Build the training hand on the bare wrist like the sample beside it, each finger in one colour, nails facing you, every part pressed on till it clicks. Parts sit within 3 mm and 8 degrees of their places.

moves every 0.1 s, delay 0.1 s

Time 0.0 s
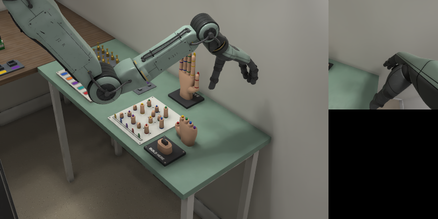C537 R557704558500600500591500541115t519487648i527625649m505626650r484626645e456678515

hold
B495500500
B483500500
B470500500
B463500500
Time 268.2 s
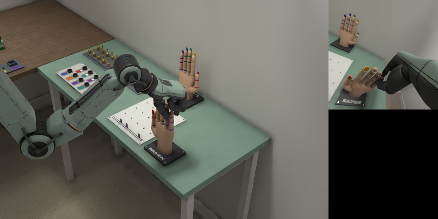C537 R507718531510599505591489540008t520537649i521577651m508553581r487550572e407712492

Rt500490500i499509499r500499506
Rt499492500i499507500m500500503
Rr500500502
Rt500498500m500500503
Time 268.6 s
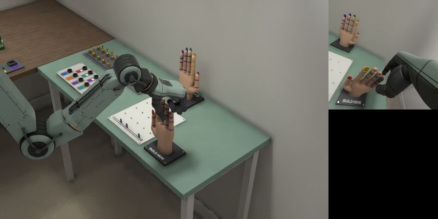C537 R507718531510599505591489540024t520526649i520586650m508553584r487548578e407712492

Rm499500503
hold
Rm500500502
hold
Rm500500501
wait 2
R496503502499500502500
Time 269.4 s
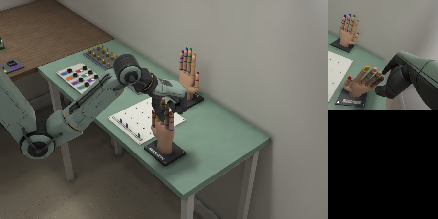C537 R507717531510599505591489540026t520524649i519588650m508552589r487549579e407712492

R493506505497500505500
R492507506496500507500
R492507505497500507500
R495506503
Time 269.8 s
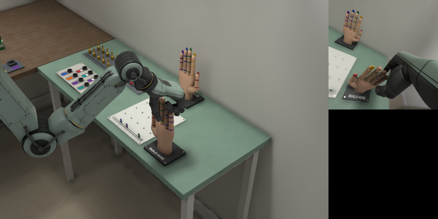C537 R503720532502600501592498540026t520524649i519588650m508552589r487549579e408711493

R498505501
R499505500
R500506500
R500508500
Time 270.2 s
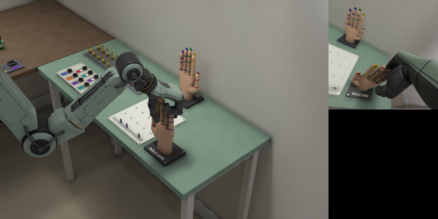C537 R503722533500600500592499540026t520524649i519588650m508552588r487549579e408711494

R499511499
R498514499499500501500
R497517499m500501504
R497518499
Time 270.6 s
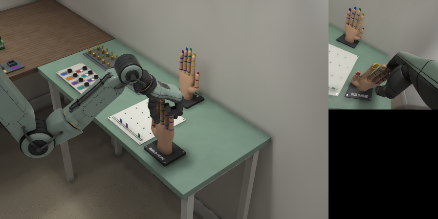C537 R503723533502600500592498540026t520524649i520588650m508552585r487549579e407712493

R498518499
hold
R497516499m499501506
R498510500m499501507
